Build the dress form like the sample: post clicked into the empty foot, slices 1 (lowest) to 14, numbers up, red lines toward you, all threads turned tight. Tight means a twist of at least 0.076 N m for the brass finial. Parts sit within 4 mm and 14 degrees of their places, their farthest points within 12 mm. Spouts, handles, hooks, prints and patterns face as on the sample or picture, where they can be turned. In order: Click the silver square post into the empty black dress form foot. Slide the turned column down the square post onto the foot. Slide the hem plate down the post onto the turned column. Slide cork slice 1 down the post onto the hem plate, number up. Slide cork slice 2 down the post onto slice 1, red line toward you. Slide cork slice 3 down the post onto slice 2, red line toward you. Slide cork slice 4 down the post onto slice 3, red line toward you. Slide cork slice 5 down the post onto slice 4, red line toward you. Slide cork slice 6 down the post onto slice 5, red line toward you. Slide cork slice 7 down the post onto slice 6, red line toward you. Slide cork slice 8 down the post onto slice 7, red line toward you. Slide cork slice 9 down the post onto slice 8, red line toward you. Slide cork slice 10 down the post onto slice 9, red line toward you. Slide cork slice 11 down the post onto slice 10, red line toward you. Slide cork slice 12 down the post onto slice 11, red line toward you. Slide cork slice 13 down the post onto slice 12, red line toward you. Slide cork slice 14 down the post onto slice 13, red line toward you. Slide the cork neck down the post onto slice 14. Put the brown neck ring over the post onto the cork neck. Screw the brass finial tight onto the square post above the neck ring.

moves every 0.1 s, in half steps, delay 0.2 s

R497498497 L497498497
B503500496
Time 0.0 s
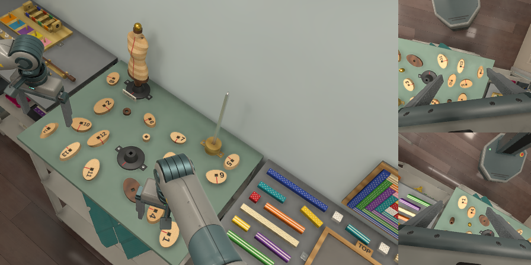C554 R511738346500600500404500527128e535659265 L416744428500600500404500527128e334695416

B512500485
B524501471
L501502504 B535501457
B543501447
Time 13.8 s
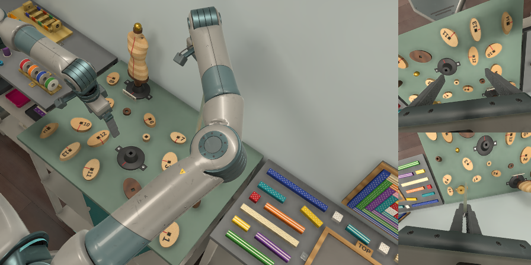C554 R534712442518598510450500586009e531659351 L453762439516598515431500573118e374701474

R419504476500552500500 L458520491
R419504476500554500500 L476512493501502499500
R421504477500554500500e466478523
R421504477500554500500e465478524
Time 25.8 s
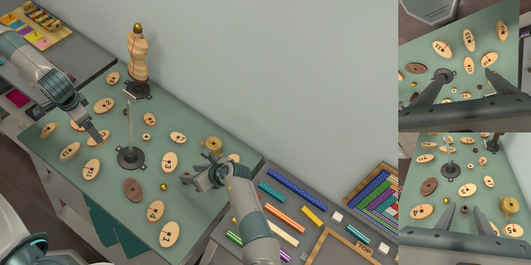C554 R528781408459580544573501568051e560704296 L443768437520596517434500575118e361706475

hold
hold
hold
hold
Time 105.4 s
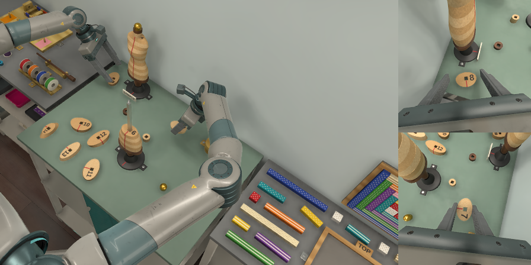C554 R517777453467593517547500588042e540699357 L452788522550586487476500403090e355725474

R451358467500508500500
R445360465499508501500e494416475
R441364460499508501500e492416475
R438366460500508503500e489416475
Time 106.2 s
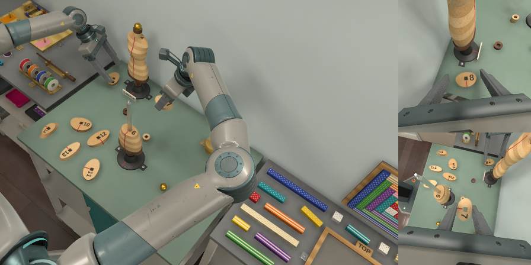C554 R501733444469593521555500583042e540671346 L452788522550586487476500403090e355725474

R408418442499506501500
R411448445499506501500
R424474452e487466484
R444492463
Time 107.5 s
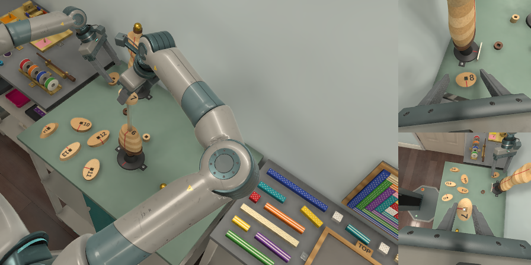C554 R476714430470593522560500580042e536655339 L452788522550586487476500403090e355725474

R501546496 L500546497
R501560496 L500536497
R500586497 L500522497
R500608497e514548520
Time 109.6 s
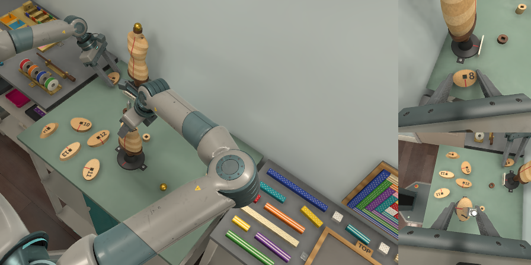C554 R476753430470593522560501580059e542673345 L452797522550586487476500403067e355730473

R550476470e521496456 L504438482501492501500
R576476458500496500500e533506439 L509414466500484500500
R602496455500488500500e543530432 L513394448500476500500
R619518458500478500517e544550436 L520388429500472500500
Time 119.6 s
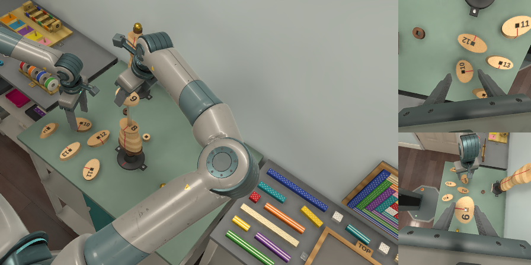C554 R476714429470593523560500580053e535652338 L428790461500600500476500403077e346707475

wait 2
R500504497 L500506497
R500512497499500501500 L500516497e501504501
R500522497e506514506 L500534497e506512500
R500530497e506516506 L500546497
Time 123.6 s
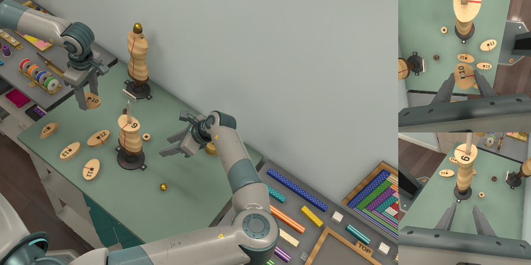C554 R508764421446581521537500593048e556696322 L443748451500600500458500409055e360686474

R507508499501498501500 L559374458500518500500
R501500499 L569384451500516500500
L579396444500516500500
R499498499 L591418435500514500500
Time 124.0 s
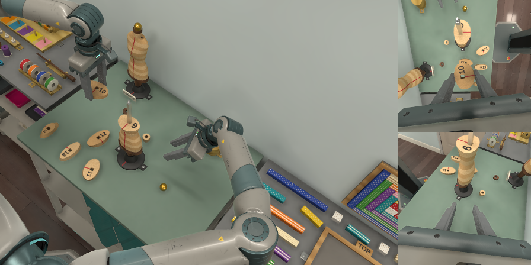C554 R511768420443580521535500594048e556700322 L452728446500600500450500414055e370674470

L598438431500514500500
L593466435500512500500
L584484442501510499500
L561498456e567492470
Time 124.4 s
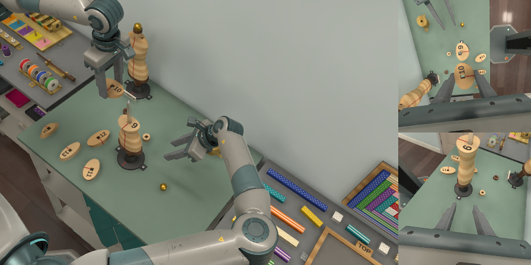C554 R511768420443580521534500594048e556700322 L466715436499600500443499418055e385666464

L540502469
L520502483
L509500492
hold
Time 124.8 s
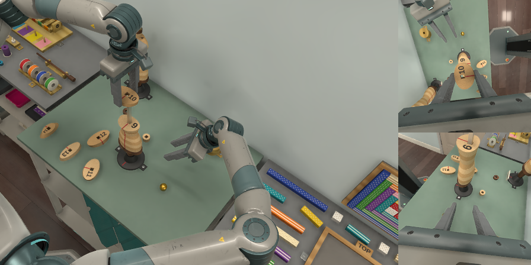C554 R511768420443580521534500594048e556700322 L476715429500600501440500420055e398663458

hold
hold
hold
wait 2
R496498501 L494498500
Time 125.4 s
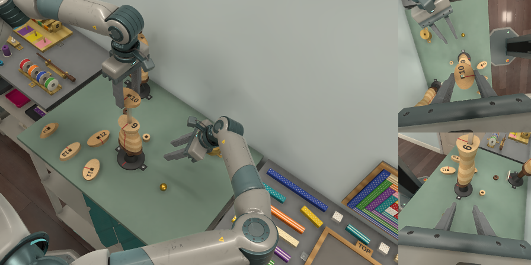C554 R511768420443580521535500594048e556700322 L477715428500600500440500420055e399663458

R493496501 L493498501
hold
hold
R497498500
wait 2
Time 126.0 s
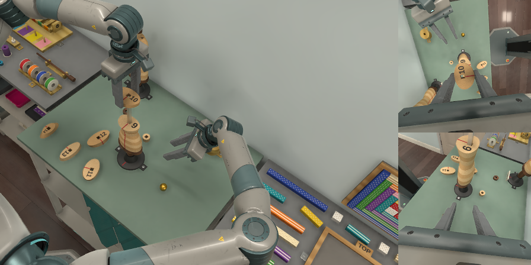C554 R511767420443580521535500594048e556700322 L477715429500600500440500420055e399663458

L497508500500502500500
L497516500
L497526500
L497534500
L497546497
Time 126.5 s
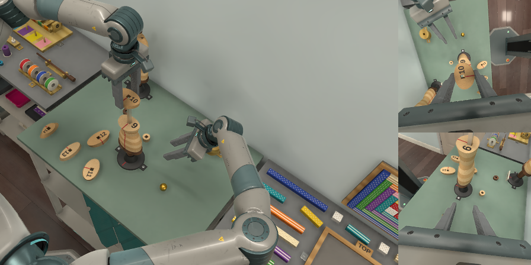C554 R511768420443580521535500594048e556700322 L477716429500600500440500420055e399664458

L497562497
L496584499
L497598500
L497600500
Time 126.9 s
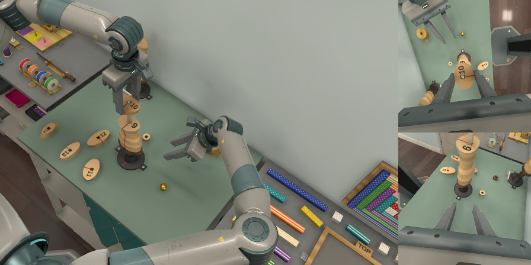C554 R511768420443580521535500594048e556700322 L477724429500600501440500420055e399667460

L497588500
L496566499
L496544499500500500517e499524507
L497524500
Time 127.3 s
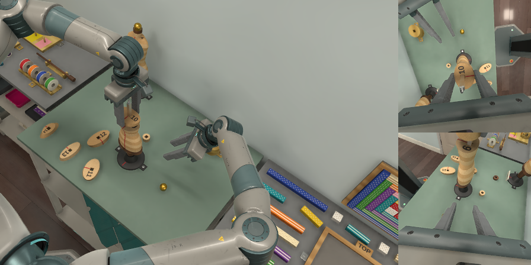C554 R511768421443580521535500594048e556700322 L477739429500600500440500420055e399676462

L497512500
hold
hold
hold
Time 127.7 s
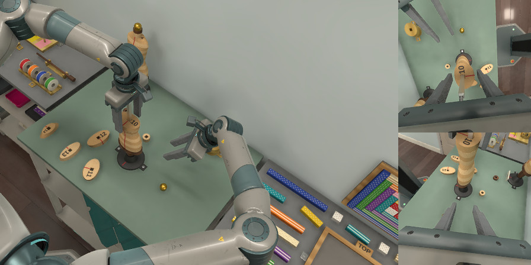C554 R511768421443580521535500594048e556700322 L477744429499600500440500420072e399679463

L489494506
L476488513
L453478530
L428474541
L408492541499496499500
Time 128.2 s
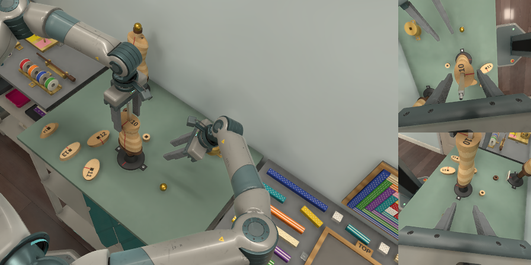C554 R511768420443580521535500594048e556700322 L475743430500600500440500420072e398679464

L397520529500492500534
L408560501500484500500
L428590473500478500500e453542521
L446610452500472500500
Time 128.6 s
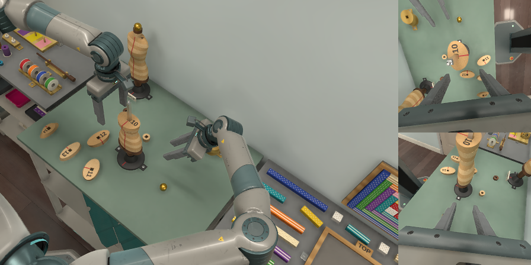C554 R511768421443580521535500594048e556701322 L462743436500600500442500419102e385679468

L459616442500468500500
L463618438500466500500
L466620438499466501500
L466618438497468500500
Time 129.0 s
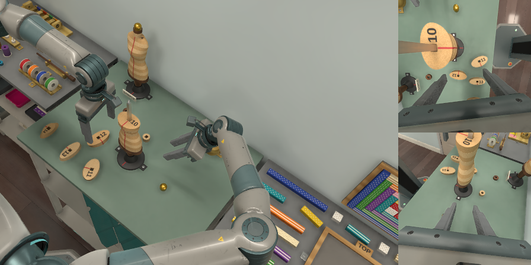C554 R511768421443580521535500594048e556701322 L453762428500600501457501410106e380688471

L468614439497470500500
L470602448499474499500e521562499
L475584455500480500500e517554500
L480562466500486500500
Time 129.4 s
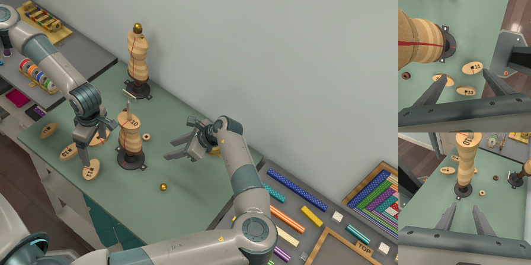C554 R511768421443580521535500594048e556701322 L449779420500600500471500404106e383697472

L486542475500490500500
L492522486
hold
hold
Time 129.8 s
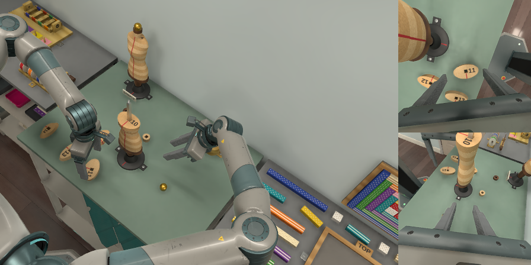C554 R511768421443580521535500594048e556700322 L446789415500600500479500402106e385704472

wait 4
L500500500
hold
hold
hold
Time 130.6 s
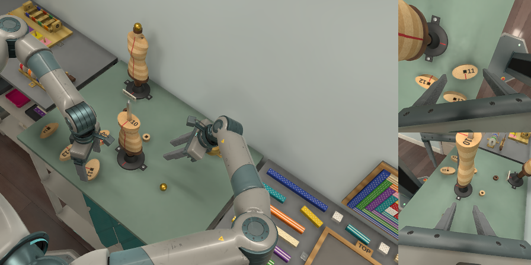C554 R511768421443580521535500594048e556700322 L446789414500600500479500402106e386705472

L499506499
L499516499
L499534499
L499546499
L497546497
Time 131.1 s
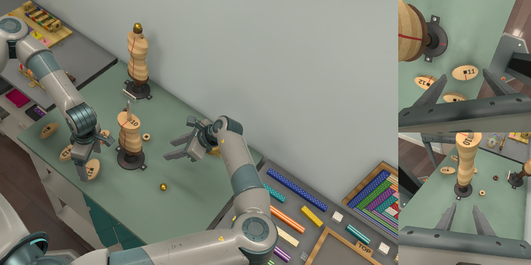C554 R511768421443580521535500594048e556700322 L446791414500600500479500402106e386706472

L499538499
hold
hold
L499504499
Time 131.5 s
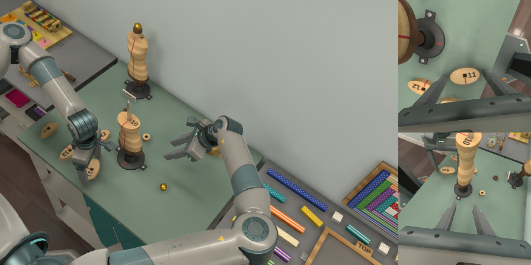C554 R511768421443580521535500594048e556700322 L446798414500600500479500402106e386711471

hold
hold
L497498500500500500466
hold
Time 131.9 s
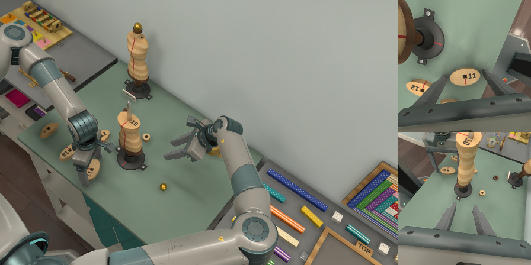C554 R511768421443580521535500594048e556700322 L446799414500600500479500402106e386712471

hold
L499498499
L499496499
L499486499
L499468499500498500500
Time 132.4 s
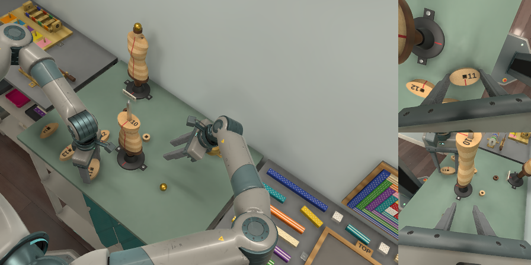C554 R511768421443580521535500594048e556700322 L446799414500600500479500402083e386712471

L500436500500490500500e496456504
Re499504504 L501406501500480500500e494434503
L504380501500468500500e492418503
L508364503500460500500e492410500
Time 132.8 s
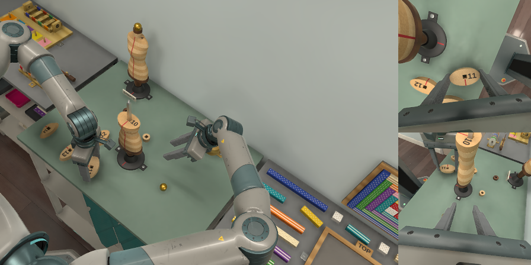C554 R511768421443580521535500594048e556700322 L446793414500600500482500402083e386710471

L513356504500454500500e493406496
L517356509500450500500e494406492
L521360510500450500500e500410486
L524364513500450500500e500412483
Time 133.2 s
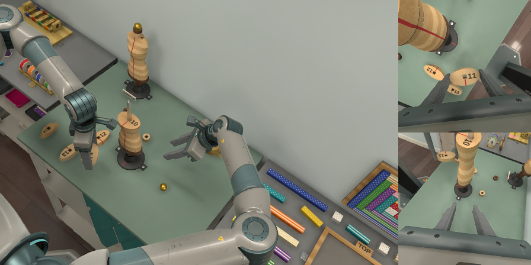C554 R511767421443580521535500594048e556700322 L448773415500600500503500400082e385696471

L528366514500450500500e503414480
L531368514500448500500e503416477
L535370516500448500500
L538370518500448500500
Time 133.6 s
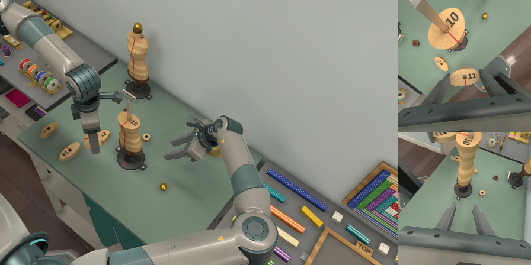C554 R511768421443580521535500594048e556700322 L452752417500600500531500405082e385682469

L544370521500448500500
L551372526500450500500
L562380531500450500500
L573392534500454500500
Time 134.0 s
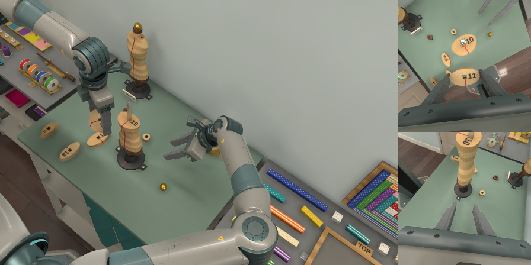C554 R511768421443580521535500594048e556700322 L459731421500600500556500417082e386669465

L579422537501460499500
L576454537501468499500
L562482531501478499500
L544496524501486499500
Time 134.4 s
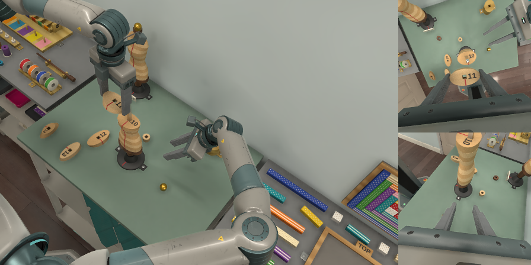C554 R511768420443580521535500594048e556700322 L472715427499600499576500435082e394659458

hold
L510500507
L501500501
hold
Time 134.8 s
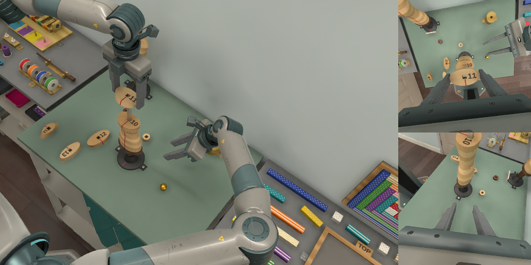C554 R511768421443580521535500594048e556700322 L478715430499600500580500440082e397659456

hold
hold
L497506500
L496514499
L494524500
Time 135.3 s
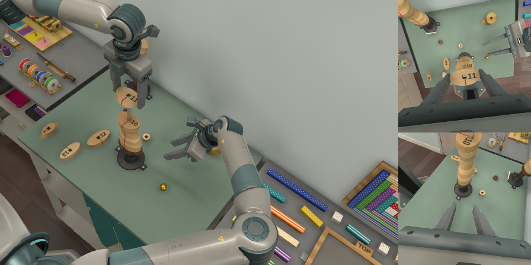C554 R511768421443580521535500594048e556700322 L478715430500600500580500440082e398659456

L496530499
L497542500
L497554500e503524511
L497572500
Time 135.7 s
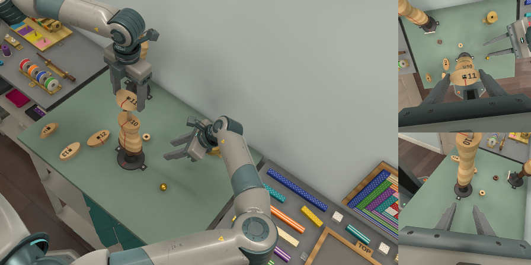C554 R511768420443580521535500594048e556700322 L478719430500600500580500440082e398661457

L497584500
L497588500
R497498500 L497578500
L497560500
